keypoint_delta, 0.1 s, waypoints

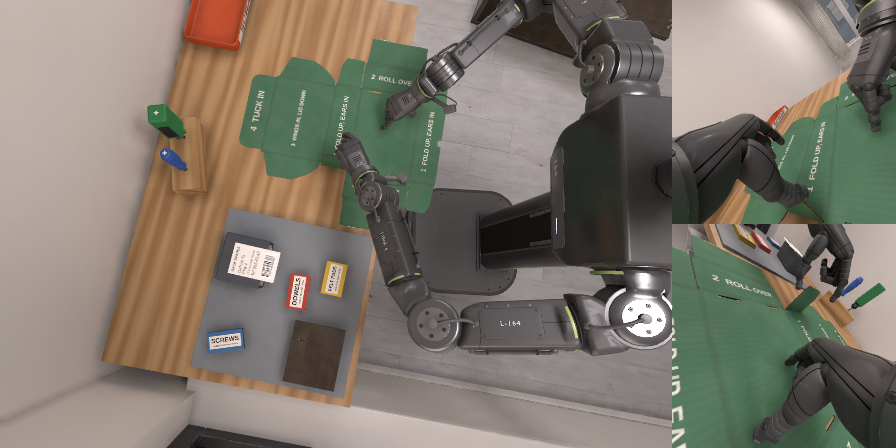R 188 1033 421, -2 100 -1, -91 -2 -42, 58, tips 13 -11 102, 12 83 106, 5 37 63, -8 33 56, -18 33 50. L 53 956 315, -17 91 38, 39 42 -82, 40, tips 13 -4 104, 13 -76 105, 5 -37 63, -8 -34 55, -18 -32 50. Base. Camera 1865, 2 99 13, 100 -2 0

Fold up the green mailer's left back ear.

R503494500489501498502499504t501504500i500492502m500500500r500500500l499501501 L532498487500498505503501498t500499501i500500500m500500500r499500500l500500500 B500500500
